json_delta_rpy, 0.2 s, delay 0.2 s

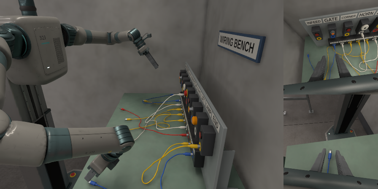R 389 -315 62, -57 17 -81, 29 96 0, 35. L 610 407 321, 58 0 -82, 1 -100 0, 34. Base. Camera 667 -794 607, -13 91 -38, 99 12 -3

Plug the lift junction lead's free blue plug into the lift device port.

{"right": {"position": {"x": 0.2, "y": -0.2, "z": -20.2}}}
